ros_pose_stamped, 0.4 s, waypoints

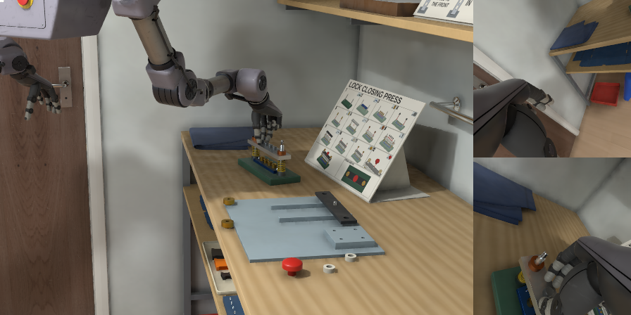R 660 -233 99, 3 1 -100, 100 3 3, 22, tips 15 27 124, 22 65 125, 5 65 125, -11 40 65, -27 38 59. L 320 340 175, 0 0 -100, -100 0 0, 96, tips 15 12 123, 26 -105 124, 5 -106 125, -16 -106 122, -40 -102 103. Base. Camera -1105 -1124 589, 84 47 -27, 49 -87 1
right_pose: {position: {x: 0.6601, y: -0.2334, z: 0.0986}, orientation: {x: 0.697, y: 0.717, z: 0.012, w: 0.008}}
right_gripper: {position: 0.0224}
right_thumb: {thumb_x: 0.0148, thumb_y: 0.0275, thumb_z: 0.1236}
right_index: {index_x: 0.0221, index_y: 0.0651, index_z: 0.1253}
right_middle: {middle_x: 0.0050, middle_y: 0.0647, middle_z: 0.1254}
right_ring: {ring_x: -0.0113, ring_y: 0.0399, ring_z: 0.0654}
right_little: {little_x: -0.0271, little_y: 0.0378, little_z: 0.0589}
left_pose: {position: {x: 0.3204, y: 0.3398, z: 0.1747}, orientation: {x: -0.707, y: 0.707, z: 0.000, w: 0.001}}
left_gripper: {position: 0.0960}
left_thumb: {thumb_x: 0.0150, thumb_y: 0.0120, thumb_z: 0.1231}
left_index: {index_x: 0.0259, index_y: -0.1054, index_z: 0.1244}
left_middle: {middle_x: 0.0050, middle_y: -0.1062, middle_z: 0.1253}
left_ring: {ring_x: -0.0161, ring_y: -0.1064, ring_z: 0.1217}
left_little: {little_x: -0.0397, little_y: -0.1020, little_z: 0.1032}
base: {forward: 0.0000, left: 0.0000, turn_left: 0.000}

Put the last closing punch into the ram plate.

right_pose: {position: {x: 0.6537, y: -0.2413, z: 0.1145}, orientation: {x: 0.697, y: 0.717, z: 0.010, w: 0.012}}
right_gripper: {position: 0.0349}
right_thumb: {thumb_x: 0.0152, thumb_y: 0.0170, thumb_z: 0.1251}
right_index: {index_x: 0.0225, index_y: 0.0708, index_z: 0.1253}
right_middle: {middle_x: 0.0050, middle_y: 0.0712, middle_z: 0.1254}
right_ring: {ring_x: -0.0115, ring_y: 0.0397, ring_z: 0.0657}
right_little: {little_x: -0.0273, little_y: 0.0375, little_z: 0.0596}
left_pose: {position: {x: 0.3204, y: 0.3398, z: 0.1750}, orientation: {x: -0.707, y: 0.707, z: 0.000, w: 0.001}}
base: {forward: -0.0002, left: 0.0000, turn_left: 0.000}
